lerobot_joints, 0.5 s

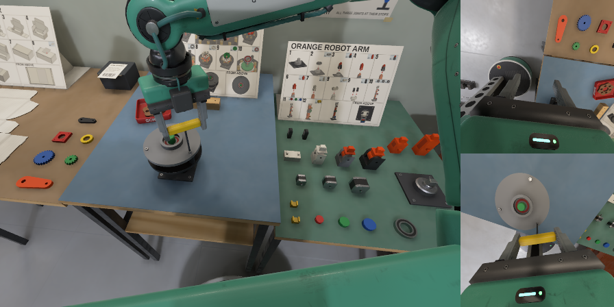R joints 122 13 -103 105 -61 77 67, 459 44 186, 0 1 -100, 31 -95 -1, 71. L joints 108 79 -77 123 111 -113 -57, 400 398 236, 0 0 -100, 96 -27 0, 70. Torso joints 500. Base. Camera 129 -8 486, 63 -9 -77, -14 -99 0
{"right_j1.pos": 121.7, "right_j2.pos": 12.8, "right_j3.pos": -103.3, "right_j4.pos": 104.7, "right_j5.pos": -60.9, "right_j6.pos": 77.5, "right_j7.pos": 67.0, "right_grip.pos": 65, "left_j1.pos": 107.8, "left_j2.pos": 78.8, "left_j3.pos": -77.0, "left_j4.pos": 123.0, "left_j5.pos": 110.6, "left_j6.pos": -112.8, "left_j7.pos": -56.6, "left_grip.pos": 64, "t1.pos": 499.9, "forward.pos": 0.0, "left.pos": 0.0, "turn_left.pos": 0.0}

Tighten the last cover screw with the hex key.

{"right_j1.pos": 131.5, "right_j2.pos": 9.6, "right_j3.pos": -114.1, "right_j4.pos": 105.3, "right_j5.pos": -52.4, "right_j6.pos": 67.9, "right_j7.pos": 129.0, "right_grip.pos": 56, "left_j1.pos": 107.7, "left_j2.pos": 78.8, "left_j3.pos": -77.0, "left_j4.pos": 122.9, "left_j5.pos": 110.5, "left_j6.pos": -112.8, "left_j7.pos": -56.7, "left_grip.pos": 64, "t1.pos": 500.2, "forward.pos": 0.0, "left.pos": 0.0, "turn_left.pos": 0.0}
